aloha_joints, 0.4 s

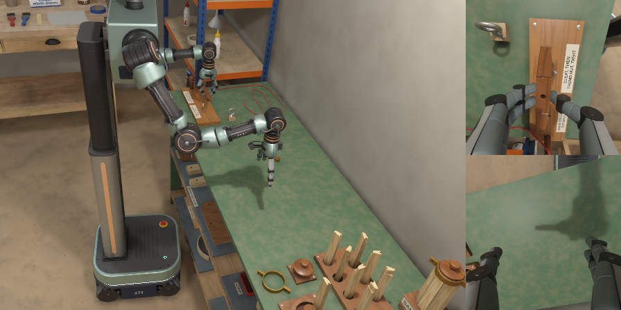R joints 25 20 86 19 -111 -91, 530 -365 189, 0 0 -100, 0 100 0, 126, tips 0 -75 146, 12 74 147, -12 74 147. L joints -5 26 109 26 -102 18, 389 346 112, 0 0 -100, -99 -17 0, 16, tips 0 16 145, 12 -17 147, -12 -17 146. Torso joints 931. Base. Camera 100 -1554 1246, 19 76 -62, 98 -17 9
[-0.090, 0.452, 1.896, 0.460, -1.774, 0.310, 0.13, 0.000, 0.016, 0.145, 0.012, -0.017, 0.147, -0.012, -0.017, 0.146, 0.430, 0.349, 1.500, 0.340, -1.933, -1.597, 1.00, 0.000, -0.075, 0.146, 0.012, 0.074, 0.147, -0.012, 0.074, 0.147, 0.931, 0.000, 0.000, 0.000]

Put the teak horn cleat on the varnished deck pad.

[-0.151, 0.398, 1.965, 0.414, -1.765, 0.331, 0.01, 0.000, -0.004, 0.135, 0.012, 0.000, 0.140, -0.012, 0.000, 0.140, 0.430, 0.349, 1.500, 0.340, -1.934, -1.597, 1.00, 0.000, -0.075, 0.146, 0.012, 0.074, 0.147, -0.012, 0.074, 0.147, 0.931, 0.000, 0.000, 0.000]
